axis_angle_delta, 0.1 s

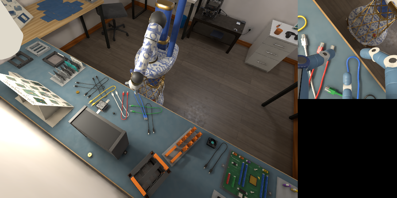R 406 40 96, -28 -30 -91, -32 93 -20, 54, tips 0 -34 147, 31 18 146, -31 18 146. Base. Camera 946 373 953, -49 -18 -85, -44 90 7

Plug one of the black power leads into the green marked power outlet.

position: 4.0 -0.6 0.2; rotation: 0.55 -0.34 0.76 6.0; gripper: 4.6; thumb: 0.0 0.3 0.0; index: -0.4 -0.2 0.0; middle: 0.4 -0.2 0.0
